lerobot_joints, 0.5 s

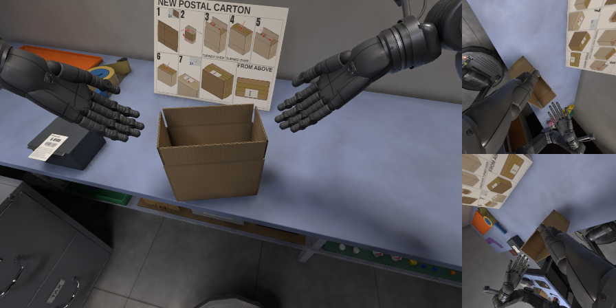R joints 70 58 -35 114 114 -74 144, 448 -128 1102, 10 99 4, 18 2 -98, 29, tips 55 104 74, 27 144 97, 4 153 102, -18 145 97, -40 123 85. L joints 85 62 -55 113 120 -64 140, 453 115 1101, 9 -100 4, -18 2 98, 29, tips 55 -104 74, 27 -143 97, 5 -154 102, -17 -145 97, -40 -122 85. Torso joints 215. Base. Head -6 44. Camera 133 -9 1295, 63 -8 -77, -10 -99 1
{"right_j1.pos": 70.3, "right_j2.pos": 58.2, "right_j3.pos": -34.6, "right_j4.pos": 113.8, "right_j5.pos": 113.5, "right_j6.pos": -73.5, "right_j7.pos": 143.8, "right_grip.pos": 30, "right_thumb_x.pos": 54.9, "right_thumb_y.pos": 104.0, "right_thumb_z.pos": 74.3, "right_index_x.pos": 26.8, "right_index_y.pos": 143.5, "right_index_z.pos": 96.8, "right_middle_x.pos": 4.0, "right_middle_y.pos": 152.9, "right_middle_z.pos": 102.2, "right_ring_x.pos": -17.8, "right_ring_y.pos": 144.6, "right_ring_z.pos": 97.0, "right_little_x.pos": -39.8, "right_little_y.pos": 122.7, "right_little_z.pos": 85.4, "left_j1.pos": 84.8, "left_j2.pos": 62.4, "left_j3.pos": -54.6, "left_j4.pos": 113.0, "left_j5.pos": 119.6, "left_j6.pos": -64.4, "left_j7.pos": 139.8, "left_grip.pos": 31, "left_thumb_x.pos": 55.3, "left_thumb_y.pos": -103.8, "left_thumb_z.pos": 74.2, "left_index_x.pos": 26.5, "left_index_y.pos": -143.0, "left_index_z.pos": 96.6, "left_middle_x.pos": 4.5, "left_middle_y.pos": -153.5, "left_middle_z.pos": 101.7, "left_ring_x.pos": -17.3, "left_ring_y.pos": -144.7, "left_ring_z.pos": 97.4, "left_little_x.pos": -40.0, "left_little_y.pos": -122.4, "left_little_z.pos": 85.3, "t1.pos": 214.7, "forward.pos": 0.0, "left.pos": 0.0, "turn_left.pos": 0.0, "pan.pos": -6.0, "tilt.pos": 43.9}

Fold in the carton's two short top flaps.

{"right_j1.pos": 66.7, "right_j2.pos": 54.0, "right_j3.pos": -37.1, "right_j4.pos": 117.5, "right_j5.pos": 108.1, "right_j6.pos": -64.8, "right_j7.pos": 147.5, "right_grip.pos": 31, "right_thumb_x.pos": 55.1, "right_thumb_y.pos": 103.9, "right_thumb_z.pos": 74.3, "right_index_x.pos": 26.7, "right_index_y.pos": 143.0, "right_index_z.pos": 96.4, "right_middle_x.pos": 4.1, "right_middle_y.pos": 153.0, "right_middle_z.pos": 102.0, "right_ring_x.pos": -17.8, "right_ring_y.pos": 144.6, "right_ring_z.pos": 97.0, "right_little_x.pos": -39.8, "right_little_y.pos": 122.7, "right_little_z.pos": 85.4, "left_j1.pos": 81.3, "left_j2.pos": 58.7, "left_j3.pos": -56.5, "left_j4.pos": 117.0, "left_j5.pos": 114.7, "left_j6.pos": -54.5, "left_j7.pos": 144.0, "left_grip.pos": 31, "left_thumb_x.pos": 56.2, "left_thumb_y.pos": -104.0, "left_thumb_z.pos": 74.3, "left_index_x.pos": 26.5, "left_index_y.pos": -143.1, "left_index_z.pos": 96.5, "left_middle_x.pos": 4.6, "left_middle_y.pos": -153.5, "left_middle_z.pos": 101.7, "left_ring_x.pos": -17.2, "left_ring_y.pos": -144.8, "left_ring_z.pos": 97.3, "left_little_x.pos": -40.1, "left_little_y.pos": -122.2, "left_little_z.pos": 85.9, "t1.pos": 214.7, "forward.pos": 0.0, "left.pos": -0.1, "turn_left.pos": 0.0, "pan.pos": -6.0, "tilt.pos": 43.9}
